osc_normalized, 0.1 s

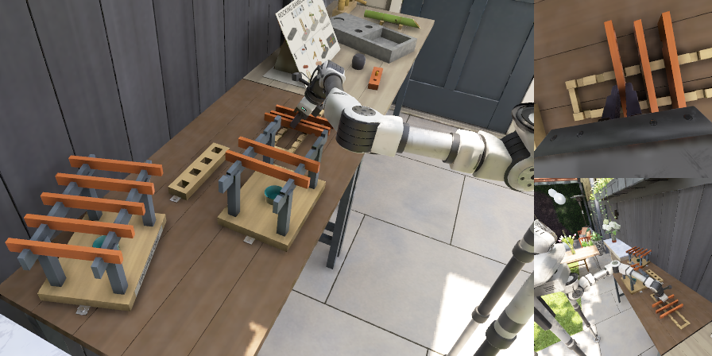R 883 -126 46, 43 6 -90, 15 -99 0, 11. Camera 304 932 828, 41 -64 -65, -82 -57 4

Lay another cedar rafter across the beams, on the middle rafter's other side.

[-0.006, 0.012, 0.128, 0.000, 0.000, 0.000, 0.89]
